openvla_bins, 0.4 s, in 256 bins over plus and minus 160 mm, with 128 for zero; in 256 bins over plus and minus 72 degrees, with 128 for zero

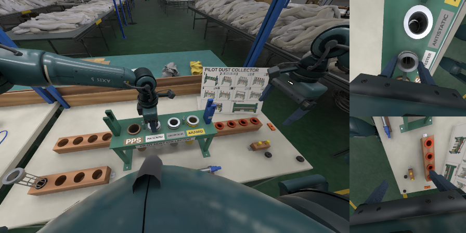R 351 -27 411, 0 67 74, -16 -73 66, 110. L -90 32 504, 0 67 74, 16 73 -66, 54. Base. Head -10 48. Camera 618, 0 -67 -75

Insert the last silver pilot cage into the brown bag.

128 128 128 128 128 128 255 128 128 128 128 128 128 162 128 128 128 128 128
